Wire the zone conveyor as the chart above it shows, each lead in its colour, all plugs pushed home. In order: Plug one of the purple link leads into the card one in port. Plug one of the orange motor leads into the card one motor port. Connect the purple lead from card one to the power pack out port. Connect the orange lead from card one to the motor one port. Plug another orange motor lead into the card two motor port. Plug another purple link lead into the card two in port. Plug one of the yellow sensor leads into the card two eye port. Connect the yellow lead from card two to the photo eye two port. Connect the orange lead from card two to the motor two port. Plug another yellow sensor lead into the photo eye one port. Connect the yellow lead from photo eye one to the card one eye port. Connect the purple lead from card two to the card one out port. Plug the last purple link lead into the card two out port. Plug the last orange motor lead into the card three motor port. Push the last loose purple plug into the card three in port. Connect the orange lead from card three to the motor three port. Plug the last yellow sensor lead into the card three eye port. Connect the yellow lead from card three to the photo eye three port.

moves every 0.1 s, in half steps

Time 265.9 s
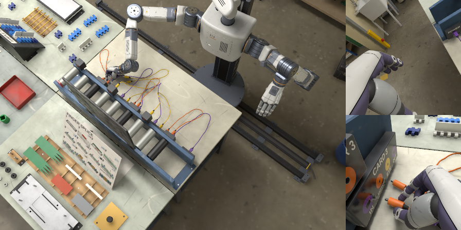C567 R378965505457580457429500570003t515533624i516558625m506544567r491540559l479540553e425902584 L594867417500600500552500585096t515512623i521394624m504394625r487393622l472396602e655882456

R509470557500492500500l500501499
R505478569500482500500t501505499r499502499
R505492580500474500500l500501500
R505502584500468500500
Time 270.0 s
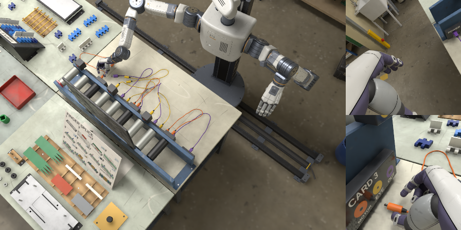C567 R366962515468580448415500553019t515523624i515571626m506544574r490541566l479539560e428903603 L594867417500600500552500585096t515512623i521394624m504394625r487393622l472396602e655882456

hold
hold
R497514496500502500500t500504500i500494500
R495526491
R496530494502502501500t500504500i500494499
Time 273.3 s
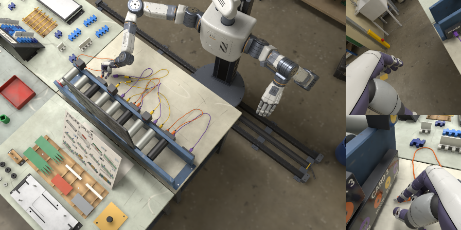C567 R372957509464581454421500561008t515530625i516561628m506543573r490540565l479539559e427900594 L594867417500600500552500585096t515512623i521394624m504394625r487393622l472396602e655882456

R481506531497466501500
R480506533497466501500
R480508528499468502500
R483510521499474502500
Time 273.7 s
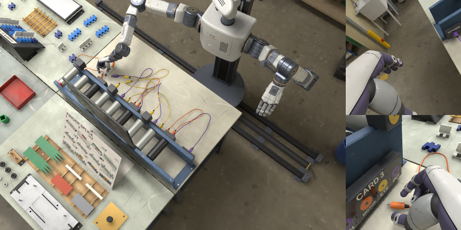C567 R368959514474580446410500543018t515524625i515570625m506543575r490540566l479539559e430904608 L594867417500600500552500585096t515512623i521394624m504394625r487393622l472396602e655882456

R488518512498486499500
R491520505498494499500
R496512500500498500500
hold
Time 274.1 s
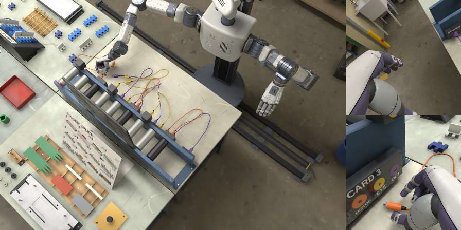C567 R366962516480579443406500534018t515523625i515570625m506543575r490540566l479539559e431906610 L594867417500600500552500585096t515512623i521394624m504394625r487393622l472396602e655882456

hold
R494514495500494500500
R488526488500486500500
R491530491
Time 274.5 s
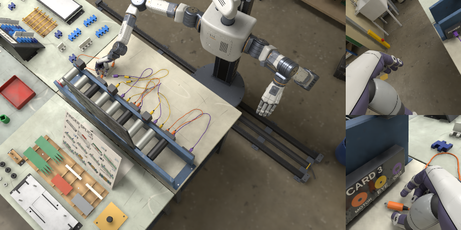C567 R365965515483580442404500529018t515523625i515570625m506543575r490540566l479539559e430906609 L594867417500600500552500585096t515512623i521394624m504394625r487393622l472396602e655882456

R496522498500496500500
R500512500
hold
hold
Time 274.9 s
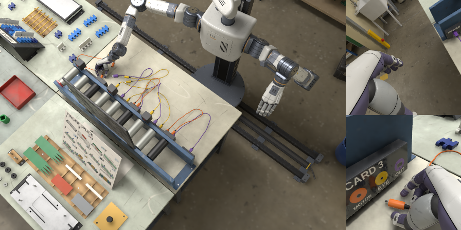C567 R364967515484580442404500527018t516524625i515571625m506543575r490540566l479539559e430906608 L594867417500600500552500585096t515512623i521394624m504394625r487393622l472396602e655882456

hold
R500502500t499506500i500496500
R500500500
Rt499506500i500495500
Rt499505500i500495500
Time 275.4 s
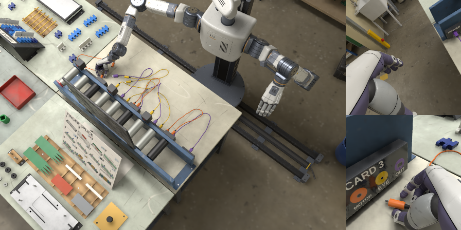C567 R365967515484580442404500527011t516529625i515567625m506543574r490540566l479539559e430906608 L594867417500600500552500585096t515512623i521394624m504394625r487393622l472396602e655882456

R499502502t499505500i500495500
Rt499505500i500495500
Rt499506499i501495500
Rt499506499i501495500
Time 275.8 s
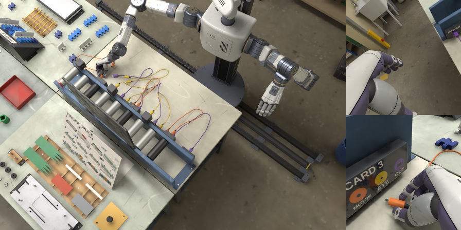C567 R365967515484580442404500527004t516534625i515561626m506543574r490540566l479539559e430906608 L594867417500600500552500585096t515512623i521394624m504394625r487393622l472396602e655882456

R498502499t499502499i500498499
Rt499506498i500495498m500500499r500500499l500500499
Rt500510497i501491497m500500497r500500497l500500497
Rt500513496i502489497
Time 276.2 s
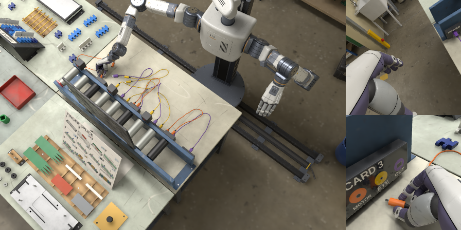C567 R364968515484580442404500527002t516535624i516560625m506544573r490540565l479539558e430906608 L594867417500600500552500585096t515512623i521394624m504394625r487393622l472396602e655882456

Rt500510497i502491497m500500497r500500497l501500497
Rt499509497i501493497m500500497r500500497
Rt500507498i501494498m500500497r500500497l501501498
R500502500t500509497i501492497m500500497r500500497l500500498
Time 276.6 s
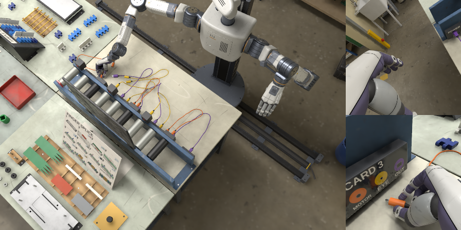C567 R364968515484580442404500527002t516535624i516560625m507544569r490540561l479540555e430906608 L594867417500600500552500585096t515512623i521394624m504394625r487393622l472396602e655882456

R500504500i501491497m500500497r500500497l500500498
Rm500500497l500500498
Rt500510497i502490497m500500497r500501498l500501498
Rt500512496i502488496m500500497
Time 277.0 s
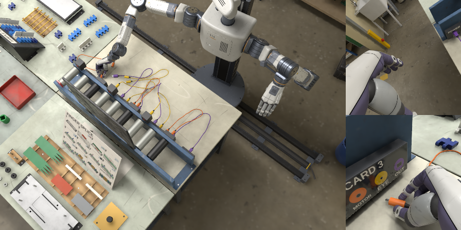C567 R365968515484580442404500527001t517535624i516560625m507544565r490541558l479541552e430906608 L594867417500600500552500585096t515512623i521394624m504394625r487393622l472396602e655882456

R497502501t500514495i502486495l500501499
R497498501t500516494i502484494m500501498r499501499l500501499
R500494500t501518493i503482493
R501486498t501516494i503484494r500501499
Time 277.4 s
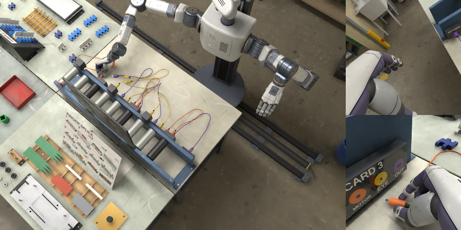C567 R364967515484580442404500527001t516536624i516560625m507545563r490541557l478542551e430906608 L593867417500600500552500585096t515512623i521394624m504394625r487393622l472396602e655882456

R503474499500502500500t501509497i502490497r500501499
R511466496500512500500t500508498i501491498
R520464494501522498500r500501499
R527474489503528499500t500510497i501489497
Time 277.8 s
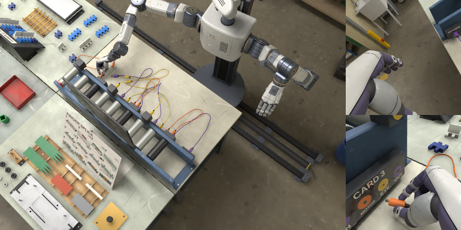C567 R367960514478580444407501538002t516535624i516560626m507545563r490542556l478542551e430905608 L594867417500600500552500585096t515512623i521394624m504394625r487393622l472396602e655882456

R533484487502534501500t501512496i502488496
R535490488502536501500t502514495i503486494
R531490486501536498500t502516494i503484493
R525490481501534498500t502518493i503482493
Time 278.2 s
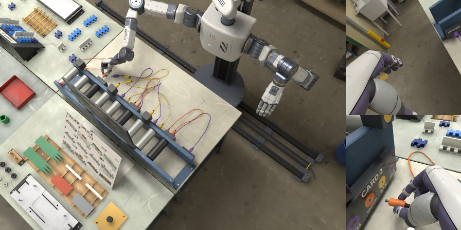C567 R373957512464580452420501560001t516536624i516559625m507545563r490543556l478542551e428903600 L594867417500600500552500585096t515512623i521394624m504394625r487393622l472396602e655882456

R516492475503530499500t502520492i503480492
R501498474503518499500t502517494i502483494
R491500478500506500500t501510497i501489497
R490500489t501508498i501491498
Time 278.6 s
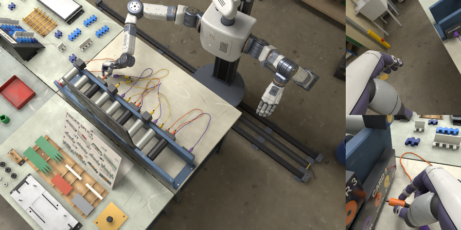C567 R373957507459581457427500569002t516536624i516560625m507545563r490543556l478542551e426901590 L594867417500600500552500585096t515512623i521394624m504394625r487393622l472396602e655882456

R495500496500500500500i501491497
hold
hold
R497500496500498500500
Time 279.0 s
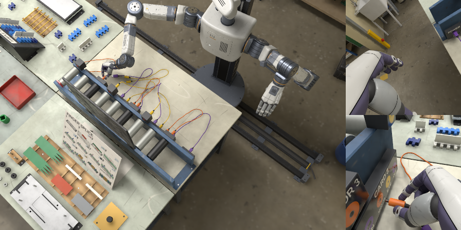C567 R373957507460581457427500569002t516535624i516560625m507545563r490543556l478542551e426901589 L594867417500600500552500585096t515512623i521394624m504394625r487393622l472396602e655882456

R496498494
R495498491500498500500
R494500490
R492502489
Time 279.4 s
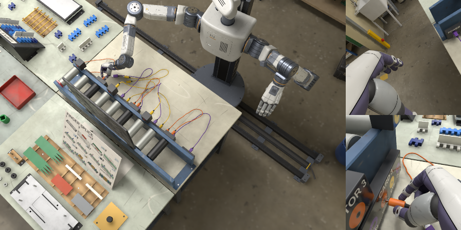C567 R372957505460581457427500568002t516535624i516560625m507545563r490543556l478542551e426900587 L594867417500600500552500585096t515512623i521394624m504394625r487393622l472396602e655882456

R494500490
R496500494500502500500
Rt503511496i502489496
Rt503514495i502487495
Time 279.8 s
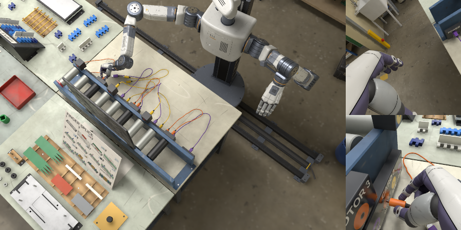C567 R371957504460581457427500569002t515535624i516560625m507545563r490543556l478542551e425900586 L594867417500600500552500585096t515512623i521394624m504394625r487393622l472396602e655882456

Rt504516495i503485495
Rt504520492i504480492
Rt505527488i505474488r499500500
Ri504472487
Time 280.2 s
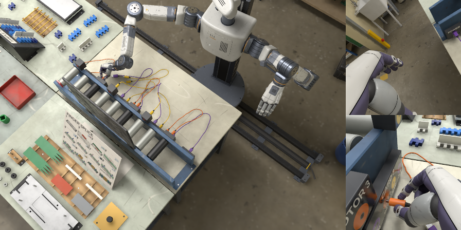C567 R371957504460581457427500569000t516537624i517560625m507545563r490543556l478542551e425900586 L594867417500600500552500585096t515512623i521394624m504394625r487393622l472396602e655882456

R499502493500502500500i504472486
R499502493500504500500i505472487r500501500
R497502492
R497502492500502500500
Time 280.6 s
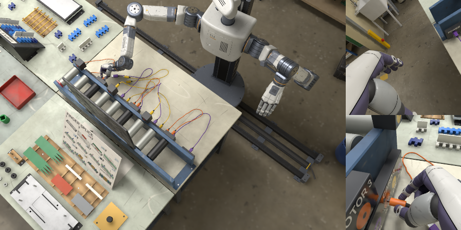C567 R371957504459581458429500570000t515537624i516560625m507545563r490543556l478542551e425900584 L594867417500600500552500585096t515512623i521394624m504394625r487393622l472396602e655882456

R497502492500504500500
R495502491
R495502491499502502500
R495500491499502502500
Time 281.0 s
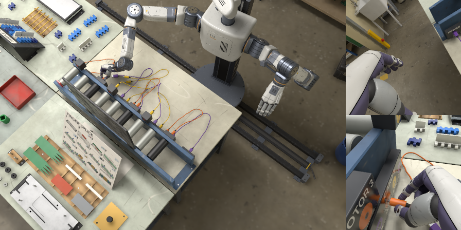C567 R371957503457581459430500572000t515537624i516560625m507545563r490543556l478542551e425900583 L594867417500600500552500585096t515512623i521394624m504394625r487393622l472396602e655882456

hold
R495502491
hold
hold
R495502491498500499500t508530485i507468483
